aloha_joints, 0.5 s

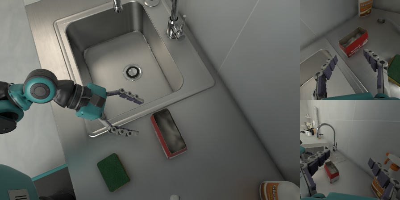R joints 21 22 138 86 70 95, 619 -149 279, 66 75 -7, 75 -66 -7, 116. L joints 6 20 155 39 51 127, 564 110 96, 68 -42 -60, -53 -85 0, 85. Torso joints 116. Camera 552 -71 665, 12 35 -93, 92 -40 -3
[0.109, 0.347, 2.697, 0.689, 0.886, 2.224, 0.73, 0.368, 0.378, 2.409, 1.497, 1.220, 1.660, 1.00, 0.116]

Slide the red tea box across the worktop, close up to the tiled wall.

[0.048, 0.608, 2.860, 0.648, 0.848, 2.287, 0.73, 0.369, 0.377, 2.410, 1.497, 1.220, 1.660, 1.00, 0.116]
